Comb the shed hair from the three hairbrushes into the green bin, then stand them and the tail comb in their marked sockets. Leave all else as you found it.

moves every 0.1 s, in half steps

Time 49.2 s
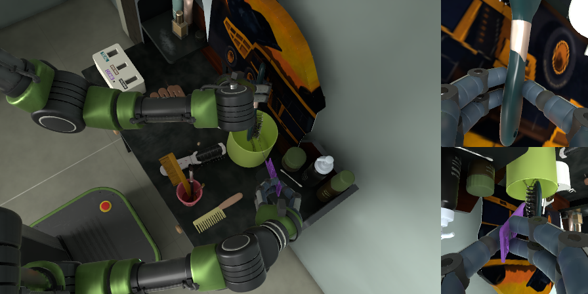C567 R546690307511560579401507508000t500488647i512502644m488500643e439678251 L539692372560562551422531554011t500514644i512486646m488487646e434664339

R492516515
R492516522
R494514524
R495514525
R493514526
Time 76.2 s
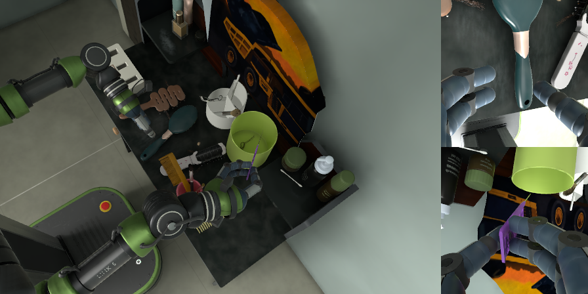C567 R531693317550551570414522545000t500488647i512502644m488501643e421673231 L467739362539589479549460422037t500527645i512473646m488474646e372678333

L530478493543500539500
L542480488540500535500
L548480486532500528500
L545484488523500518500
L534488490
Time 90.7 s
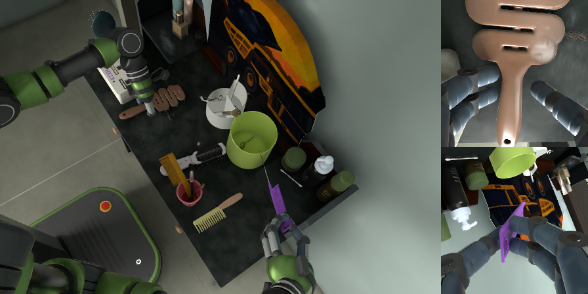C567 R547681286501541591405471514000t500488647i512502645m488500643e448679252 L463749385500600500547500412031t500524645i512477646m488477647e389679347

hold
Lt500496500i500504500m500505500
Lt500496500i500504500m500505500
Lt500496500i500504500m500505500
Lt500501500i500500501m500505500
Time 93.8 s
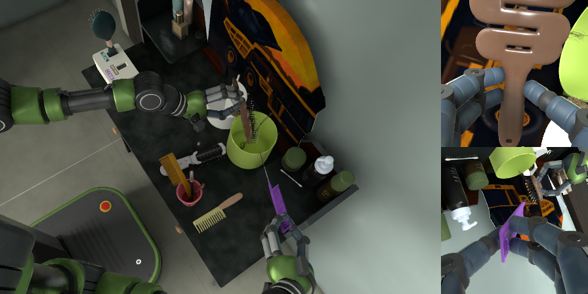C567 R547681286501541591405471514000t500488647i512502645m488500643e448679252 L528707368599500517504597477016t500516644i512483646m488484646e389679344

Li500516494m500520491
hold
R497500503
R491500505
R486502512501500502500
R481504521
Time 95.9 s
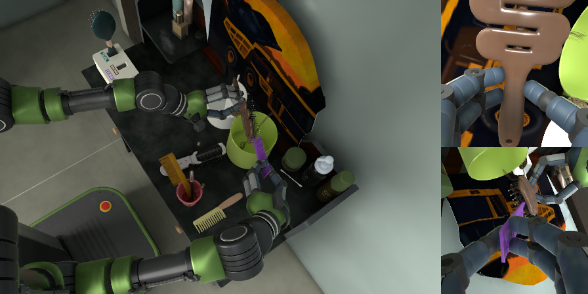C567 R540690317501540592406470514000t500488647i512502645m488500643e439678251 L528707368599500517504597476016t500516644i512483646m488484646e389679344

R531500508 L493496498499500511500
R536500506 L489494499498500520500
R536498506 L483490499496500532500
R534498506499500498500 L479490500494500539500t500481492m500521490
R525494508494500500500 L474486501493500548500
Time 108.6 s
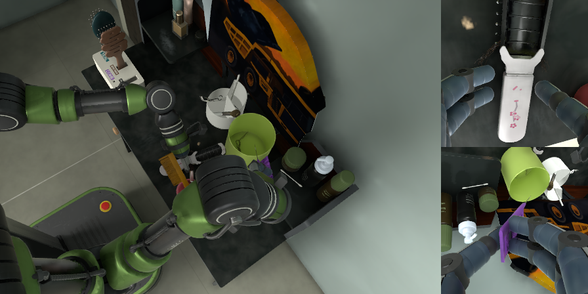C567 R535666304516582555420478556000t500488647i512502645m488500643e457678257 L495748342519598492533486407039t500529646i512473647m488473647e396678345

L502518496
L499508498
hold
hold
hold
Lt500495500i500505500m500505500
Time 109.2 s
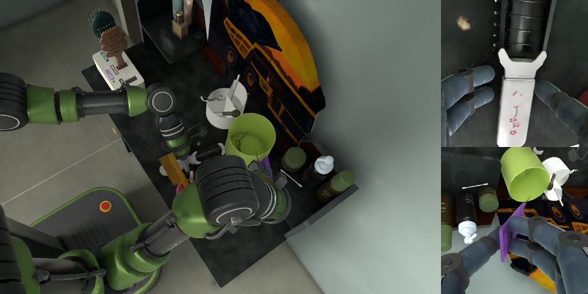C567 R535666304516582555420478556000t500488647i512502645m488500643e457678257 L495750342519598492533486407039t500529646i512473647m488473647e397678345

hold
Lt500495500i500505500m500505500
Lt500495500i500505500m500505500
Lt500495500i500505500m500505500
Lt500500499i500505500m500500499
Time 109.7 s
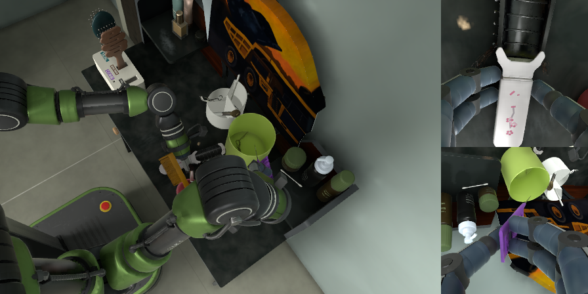C567 R535666304516582555420478556000t500488647i512502645m488500643e457678257 L495750342519598492533486407028t500523646i512479647m488478647e396678345

Lt500494498i500503499m500504499
Lt500485494i500509496m500511496
Lt500477491i500515494m500517495
Lt500477490i500518493m500519493
hold
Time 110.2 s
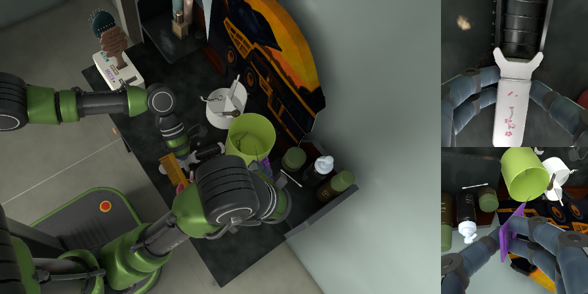C567 R535666304516582555420478556000t500488647i512502645m488500643e457678257 L495750342519598492533486407025t500520644i512479646m488478646e396678345

Lt500479491i500519493
hold
hold
L480474538536512490500
L463446578574524482500
L452416611607536475500
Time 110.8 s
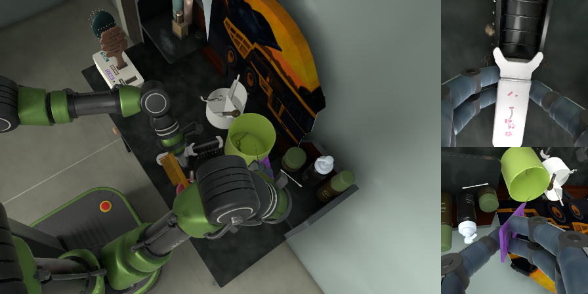C567 R536666304516582555420478556000t500488647i512502645m488500643e457678257 L492746349524596512525506403024t500520644i512479646m488478646e392678344

L457394623624540474500
L476378617630546474500
L497366602633552477500
L526362575631560482500
L550364544630566487500
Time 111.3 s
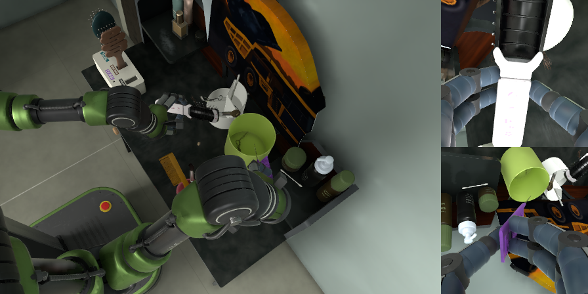C567 R535666304516582555420478556000t500488647i512502645m488500643e457678257 L490724370549558565504572431024t500520644i512479646m488478646e375678342

L574374511627572495500
L594388481624576505500
L612408456620580519500
L623428441615580529500t500480492m500520493
L629450439609574539500
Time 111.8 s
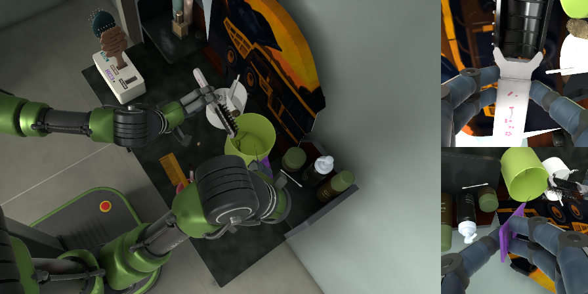C567 R535666304516582555420478556000t500488647i512502645m488500643e458678257 L510702368583507555483598513024t500520644i512479646m488478646e380679343

L624468448597566544500
L603482464576550541500
L573492481554534533500
L540496492532518520500
L519498497
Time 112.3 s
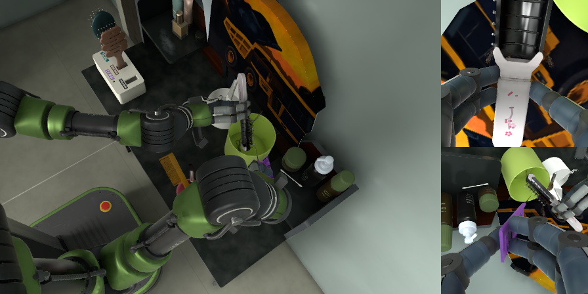C567 R536666304516582555420478556000t500488647i512502645m488500643e457678257 L529698360596509528474572565024t500520644i512479646m488478646e394678341

hold
Rt500523489i500483491m500485491
hold
hold
R501504502500498500500 L497498500
R505512503500494500500
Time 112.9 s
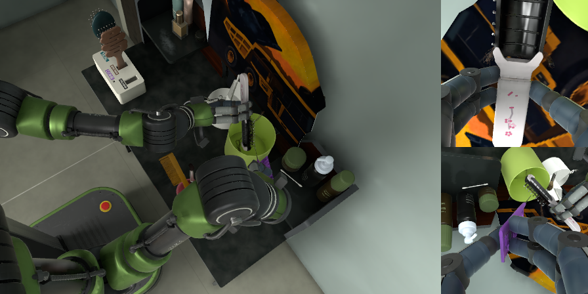C567 R535667304516582555420478556000t500488647i512502645m488500643e457678257 L531698360596510527474570567024t500520644i512479646m488478646e396678341

R514518507500488500500
R520522512500482500500
R521526519500482500500
R516528526499484498500
R511532532499486498500
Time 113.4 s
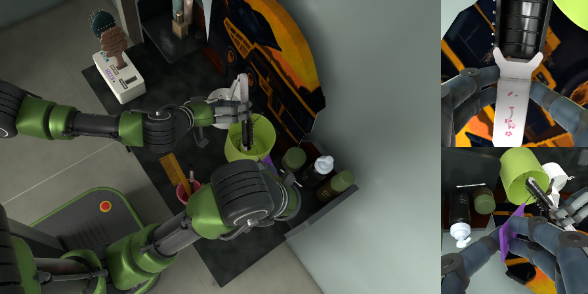C567 R539671307510582556415478548000t500488647i512502645m488500643e459678258 L530698360596510527474570567024t500520644i512479646m488478646e395678341

R510532536499486498500
R521528534502478499500
R532522528502470499500
R539516525502464499500 Lt500481493i500520492
R543514524502460499500
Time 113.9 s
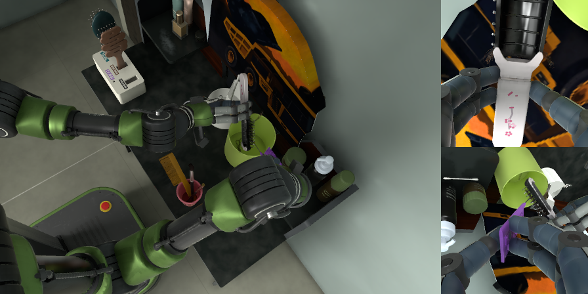C567 R544677314501582557408479533000t500488647i512502645m488500643e463677259 L530698360596510527474570567024t500520644i512480646m488478646e395678341

R543514524503460500500
R542516525504458502500
R539518528506458500500
R536518527507460502500
R533522530507460502500
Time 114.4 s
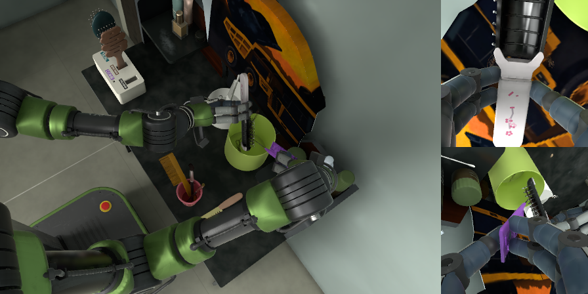C567 R552681319484581557403477505000t500488647i512502645m488500643e474675262 L530698360596510527474570567024t500521644i512480646m488479646e395678341

R529524531507464502500
R515524527504474502500
R502518522503488500500
R489510512499508498500
R483502504496524495500
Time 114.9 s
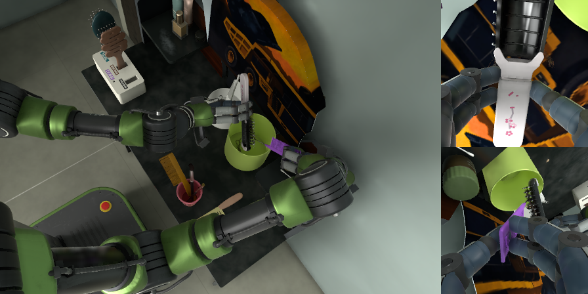C567 R555685324473579555404475488000t500488647i512502645m488500643e479673264 L531698360596510527474570567024t500521644i512480646m488479646e395678341

R479496500493536495500
R477494501495540497500
R478488508495536497500
R480482517496528498500
R483474527497518500500
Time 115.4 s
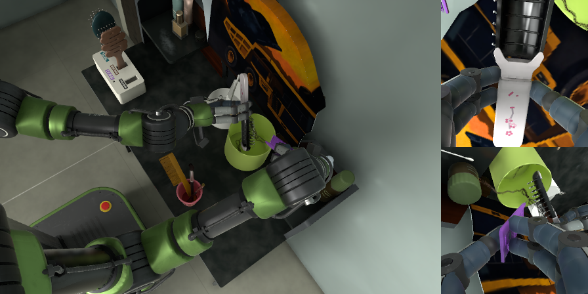C567 R552684325489581557403478513000t500488647i512502645m488500643e471675264 L530698360596510527474570567024t500521644i512480646m488479646e395678341

R489468533
R497466537500504500500
R503466534
R508476528
R510486518 L497498500498500501500
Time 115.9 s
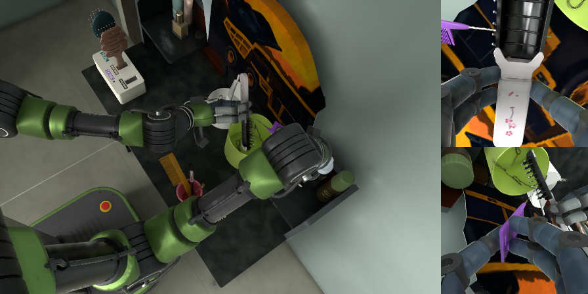C567 R551679331492582557404478517000t500488647i512502645m488500643e474674267 L530698360596510527474570567024t500521644i512480646m488479646e395678341

R512498514496500498500 L500496500496500508500
R510502512492502496500 L503494500496500517500
R504508517484502493500 L506492500493500526500
R498512523477504491500 L506492500491500533500
R491518526473504489500 L506492500490500537500
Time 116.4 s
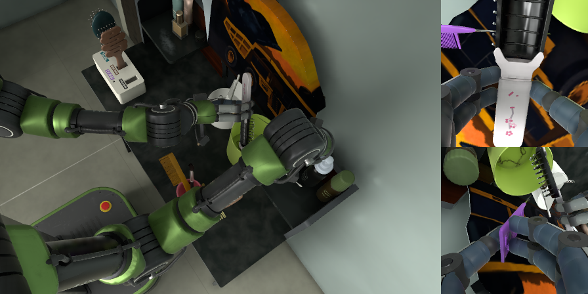C567 R553679335495586551404482520000t500488647i512502645m488500643e476672271 L531698360594522527465568564024t500521645i512480646m488479646e399677341

R483522530468506487500 L506492500488500539500
R477526532467506489500 L504492499488502536500
R471528534464508488500 L504494499490502532500
R472528532467508489500 L503494497494500524500
R473528530471508490500 L502496499
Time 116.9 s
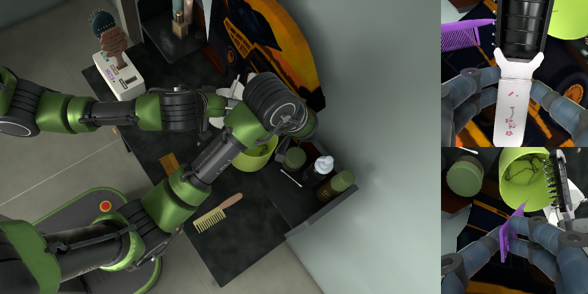C567 R550685341504595530404495527000t500488647i512502645m488500643e474671277 L533697360586545524450563560024t500521645i512480646m488479646e408675341

R480522522478508492500 L499498498498500507500
R484516516483506496500
R489510509
hold
hold
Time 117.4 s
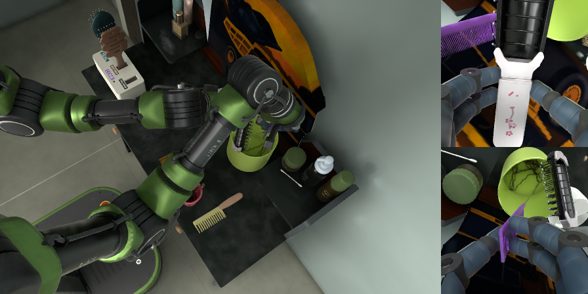C567 R547688344508598519405501531000t500488647i512502645m488500643e473671280 L533697360584548523448562559024t500521645i512480646m488479646e409675341

hold
hold
R497486500499498498500 L490502522490498488500
R497470500500496497500 L478506545477496472500
R496444498500492494500 L453506568458494447500
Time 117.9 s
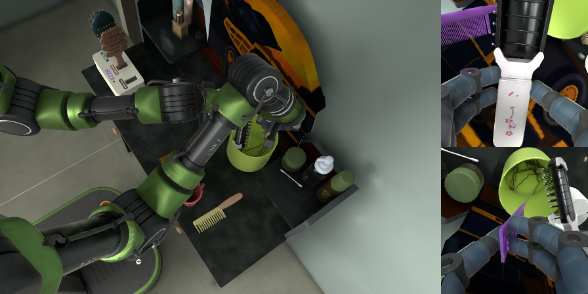C567 R547686343508598519404502529000t500488647i512502645m488500643e473671281 L531698364588543521453570554024t500521645i512480646m488479646e407676342

R492424496502486493500 L429500578441490424500
R489410491502482490500 L408484567430488407500
R489404481504478489500 L395468546425486398500
R490412464503476487500 L384456527424484394500
R492424447503476487500 L382452515428480396500
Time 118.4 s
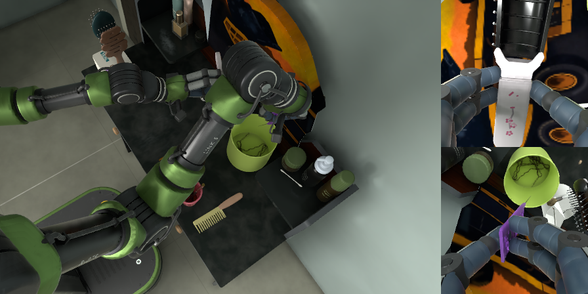C567 R546669340512597522402509516000t500488647i512502645m488500643e475670282 L514693374597491520507599510024t500521645i512480646m488479646e377679341

R496448446502480490500 L397458508448482413500
R497468456502486493500 L416466500473488434500t500481493m500520492
R499482464 L434476496493492451500
R497488469500494497500 L443480491502494459500
R497490471500494497500 L446480485503496461500
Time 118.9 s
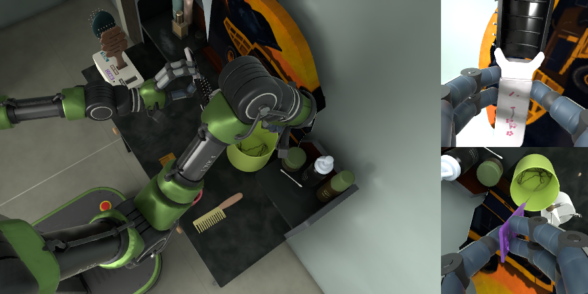C567 R546663332514596525401513508000t500488647i512502645m488500643e474671278 L498686374584456531547588497024t500521645i512480646m488479646e362676337

R496490470500494497500 L447482484503494463500
R496490464500494497500 L441480489500492456500
R497488450502492496500 L420476504486482436500
R498490439500490494500 L398480525467474418500
R498490442 L388498563447460409500
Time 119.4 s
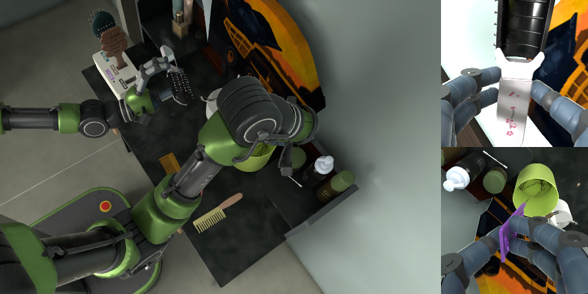C567 R545662325515595526401515504000t500488647i512502645m488500643e473673273 L485682374562433540574567497024t500521645i512480646m488479646e358675338

R497494456500494497500 L388522594431450409500
L396552613422440414500
R498498488 L403578615419434419500
L413600602417426426500
L421614580418422433500
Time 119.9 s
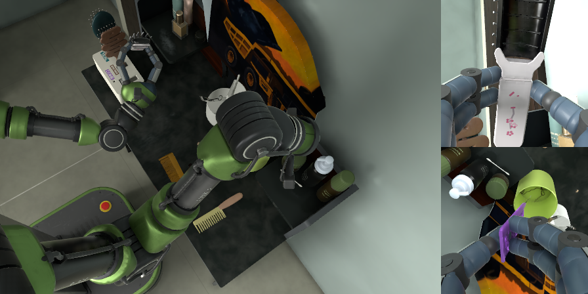C567 R545661319516595526401516501000t500488647i512502645m488500643e472674270 L461694398491452587598512517024t500521645i512480646m488479646e371678342

L435620550421422441500
L450612524428428448500
L468588506444444461500
L482560497460460474500
L492534496476476484500
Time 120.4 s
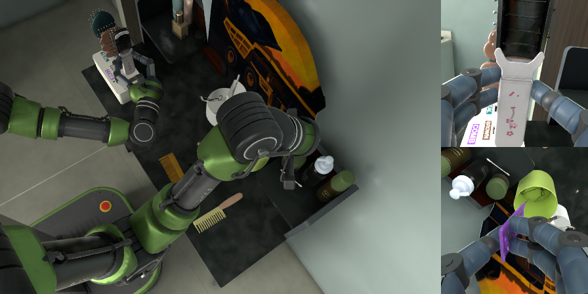C567 R546661319516595526401516501000t500488647i512502645m488500643e472674270 L452714402447497585585499553024t500521645i512480646m488479646e388679343

L495514497488488492500
L499504498
hold
hold
L499504498
L499510498499502498500
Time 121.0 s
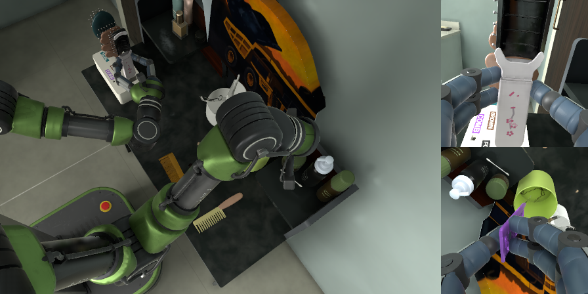C567 R545661319516595526401516501000t500488647i512502645m488500643e472674270 L452715402444501583583499556024t500521645i512480646m488479646e390679343

L497518497
L497524497499504498500
L497534497
L499544498
L499552498
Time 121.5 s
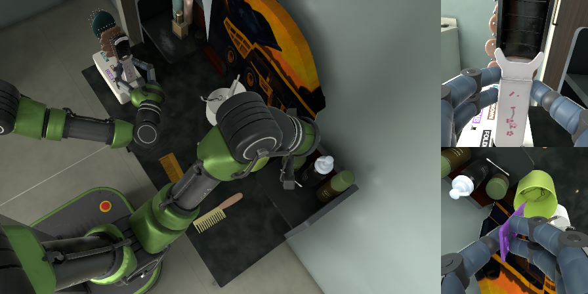C567 R545661319516595526401516501000t500488647i512502645m488500643e472674270 L452721401446502584584499555024t500521645i512480646m488479646e392678343

L500554500
L499552498
L499548498
L497538500
L499526498
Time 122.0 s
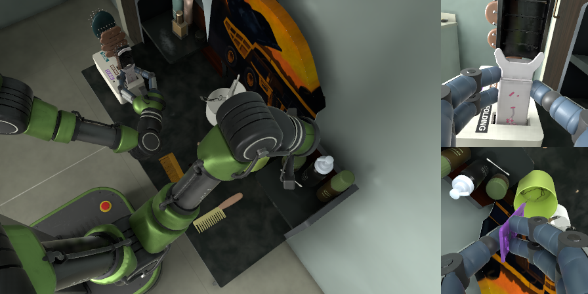C567 R545661319516595526401516501000t500488647i512502645m488500643e472674270 L452731401446501584584499554024t500521645i512480646m488479646e399677343

L497514500
hold
hold
hold
Lt500485495i500515494m500515494
Lt500495499i500505499m500505499
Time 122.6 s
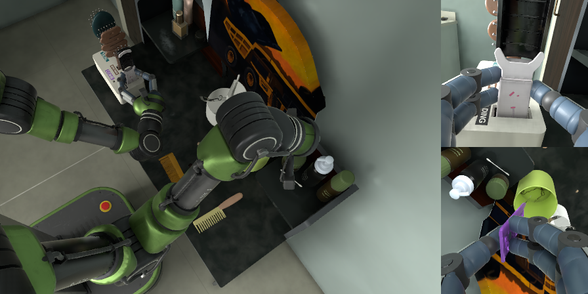C567 R545661319516595526401516501000t500488647i512502645m488500643e472674270 L452733401446502584584499554025t500521645i512480646m488479646e401677343

Lt500501500i500499500m500499500
Lt500502500i500498500m500498500
Lt500503500i500497500m500497500
Lt500503500i500496500m500496500
Lt500506500i500493500m500494500
Lt500504500
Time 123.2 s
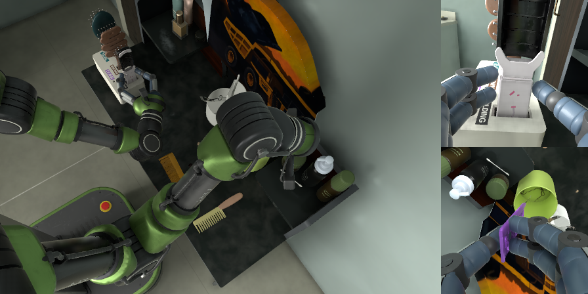C567 R545661319516595526401516501000t500488647i512502645m488500643e472674270 L452733401446502584584499554035t500527645i512475646m488474646e401677343

Lt500503500
hold
R496498501 L499500498
R479504512500498503500i500483490m500485492 L502500493
R455512527498494504500 L508498485
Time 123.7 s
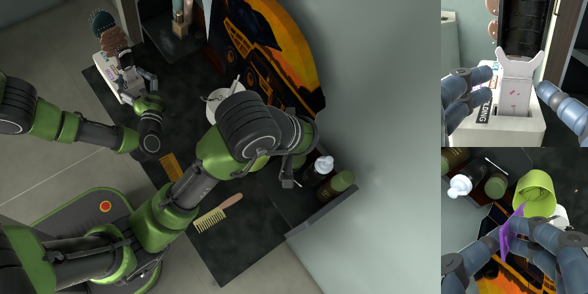C567 R544661320515595526401516501000t500488647i512502644m488500643e471674270 L452733401446502584584499554042t500530645i512471646m488471646e401677343

R417524551496486511500 L516496469503504500500
R384532574493480514500 L513492453504508502500
R363536594493476516500 L469486432508508501500
R352538606490474516500 L415478420510504499500
R350536613489472515500 L362478425507488496500
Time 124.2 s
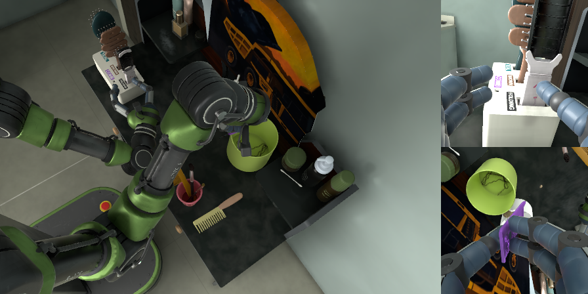C567 R520668336503597522401506486000t500488647i512502644m488501643e464675272 L447731389449498586586497551042t500530645i512471646m488471646e396678341

R352532619489472512500 L335482440502474496500
R354530625489472509500 L328488459496464495500
R357528628488472505500 L338492472494462500500
R357526628488474502500 L369496484494468502500
R356522627489474499500 L406496490495478504500
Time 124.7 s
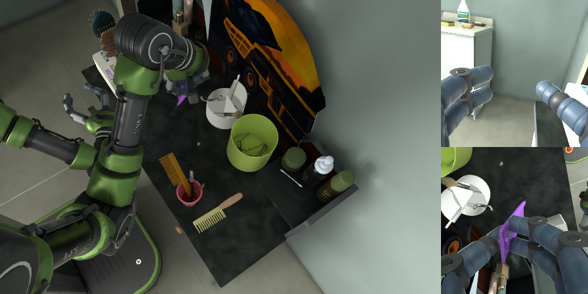C567 R491674361496599513405500467000t500488647i512502644m488501643e458673282 L416729382433501574574497567042t500530645i512471646m488471646e374678345

R352518622490476498500 L444498495497486503500
R349516619491476495500
R345516614492478491500
R343516611493478488500
R338518605494480484500
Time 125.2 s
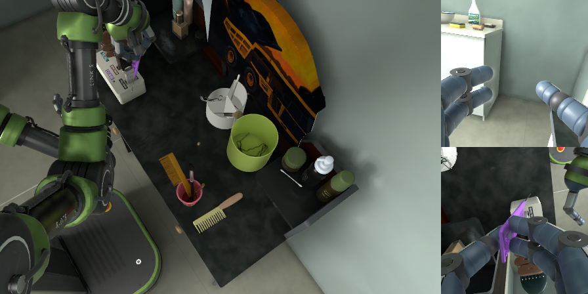C567 R461678384500600506412503453000t500488647i512502644m488501643e448668297 L411729381429501571571498571042t500530645i512471646m488471646e370678346

R334520598495482481500
R341532584495486473500
R356542571497488469500
R398550546499494467500
R441548526500498472500
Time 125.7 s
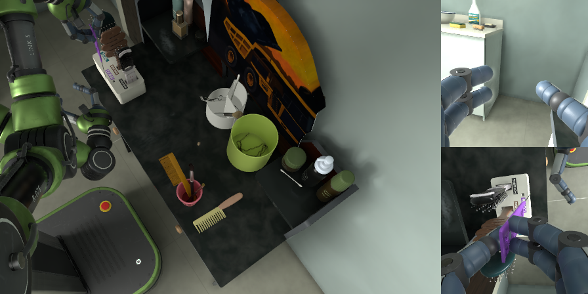C567 R433686400519598503418517446000t500488647i512502644m488501643e432659308 L411729382429501571571498571042t500530645i512471646m488471646e370678346

R475536508
hold
hold
R499500498502500499500
hold
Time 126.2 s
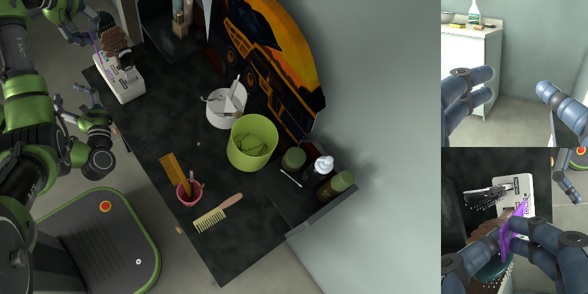C567 R432690400525597503419522446000t500488647i512502644m488501643e429658309 L411729381429501571571498571042t500530645i512471646m488471646e371678346

R499498498
hold
R506498500
R511500501
R518502506501502502500i500484491m500484490
R522508508
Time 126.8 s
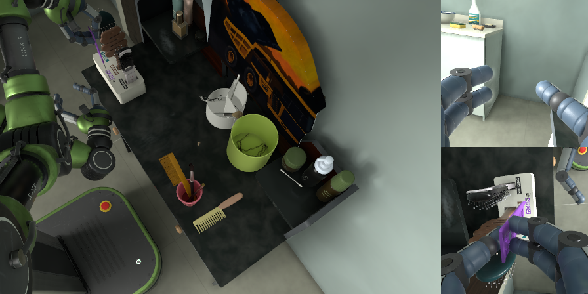C567 R433690401525597503419522446000t500488647i512502644m488501643e430658309 L411729381429501571571498571042t500530645i512471646m488471646e371678346

R518512506504502502500
R511518501
R504528499
R502538499
R500548497
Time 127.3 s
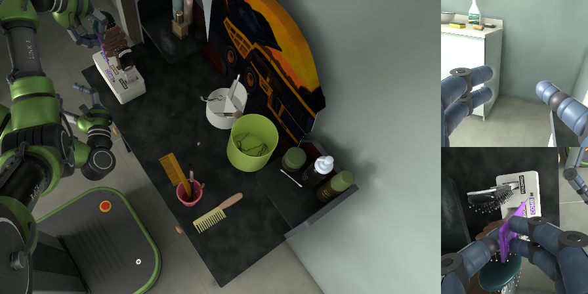C567 R435694402524597504418523447000t500488647i512502644m488500643e431658309 L411729381429501571571498571042t500530645i512471646m488471646e371678346

R500552497
R500554497
R500550497
R500540497501500502500
R499528496
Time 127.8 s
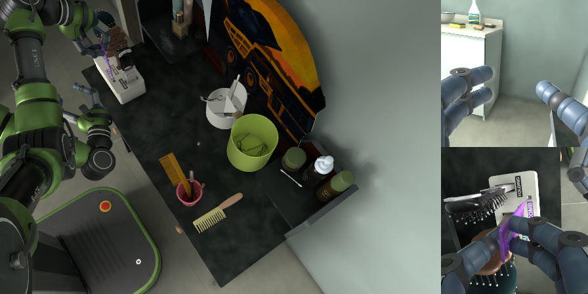C567 R436704402524597504418523447000t500488647i512502644m488500643e432659308 L411729381429501571571498571042t500530645i512471646m488471646e371678346

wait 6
R500498497
hold
hold
Rt500512495i500492496m500492496
Rt500501500i500499500m500499500
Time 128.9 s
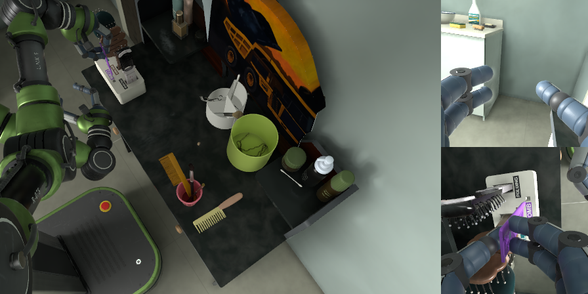C567 R436707402523597505418522447000t500487647i512503645m488501643e432660307 L411729381429501571571498571042t500530645i512471646m488471646e371678346

Rt500498500i500501500m500501500
R500498497t500498500i500503500m500503500
Rt500497499i500504500m500504500
Rt500494499i500510501m500511501
Rt500495499i500510501m500512502
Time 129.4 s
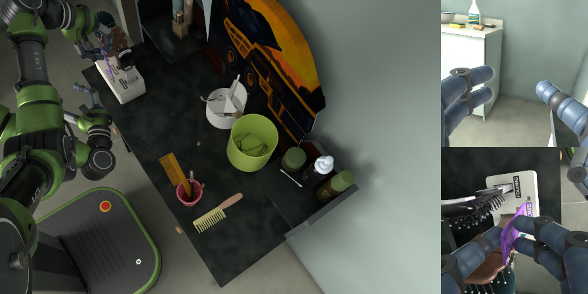C567 R436707402523597505418522447010t500482646i512510645m488508644e432660307 L411729381429501571571498571042t500530645i512471646m488471646e371678346

Rt500498499i500509501m500510502
Rt500501499m500506502
Ri500503501
R499490496m500502501
R499474496
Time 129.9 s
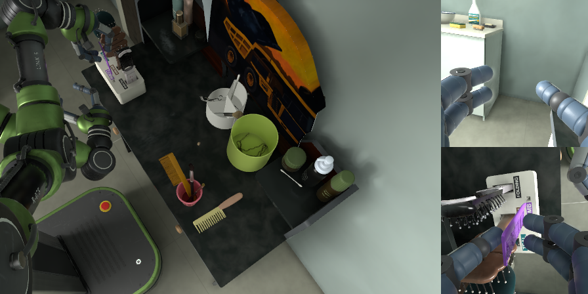C567 R436706402523597505418522447018t500481645i512517646m488516646e432660307 L411729381429501571571498571042t500530645i512471646m488471646e371678346

R504448489
R515422477m500501500
R530412454
R544418431
R556432414
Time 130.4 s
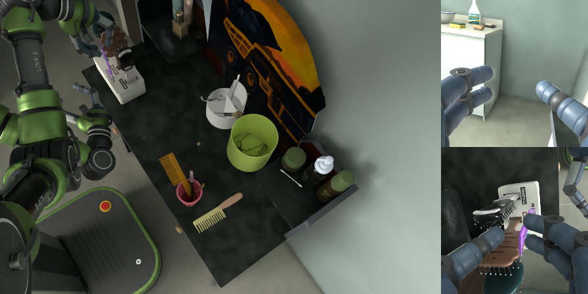C567 R440692395523597505418522447018t500481645i512517647m488517647e434663303 L411729381429501571571498571042t500530645i512471646m488471646e371678346

R559444409
R554456418
R541468437
R525480458
hold
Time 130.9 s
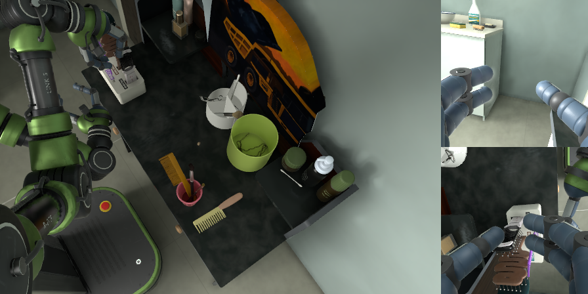C567 R449684382523597505418522447018t500481645i512517647m488517647e438669293 L411729381429501571571498571042t500530645i512471646m488471646e371678346

hold
R500498494
hold
hold
R500498497
